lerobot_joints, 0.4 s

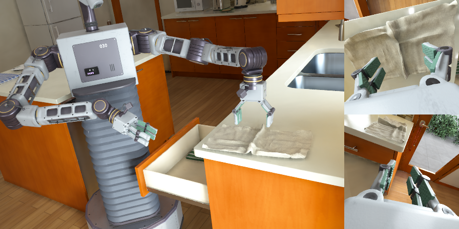R joints 62 28 -84 107 -159 37 50, 583 149 948, 57 69 -44, 77 -64 0, 41. L joints 80 38 -56 34 67 -94 -46, 747 521 993, 8 -7 -99, -62 -78 1, 100. Torso joints 345. Camera 1808 94 1546, -91 12 -39, 19 97 -14
{"right_j1.pos": 62.0, "right_j2.pos": 28.2, "right_j3.pos": -84.1, "right_j4.pos": 106.7, "right_j5.pos": -159.0, "right_j6.pos": 36.8, "right_j7.pos": 49.8, "right_grip.pos": 36, "left_j1.pos": 80.0, "left_j2.pos": 37.8, "left_j3.pos": -56.2, "left_j4.pos": 34.0, "left_j5.pos": 67.1, "left_j6.pos": -94.0, "left_j7.pos": -46.0, "left_grip.pos": 89, "t1.pos": 345.1}

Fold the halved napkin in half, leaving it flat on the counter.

{"right_j1.pos": 62.0, "right_j2.pos": 28.2, "right_j3.pos": -84.0, "right_j4.pos": 106.8, "right_j5.pos": -159.1, "right_j6.pos": 36.9, "right_j7.pos": 49.8, "right_grip.pos": 36, "left_j1.pos": 74.9, "left_j2.pos": 44.4, "left_j3.pos": -53.3, "left_j4.pos": 46.7, "left_j5.pos": 70.2, "left_j6.pos": -94.3, "left_j7.pos": -41.7, "left_grip.pos": 75, "t1.pos": 345.1}
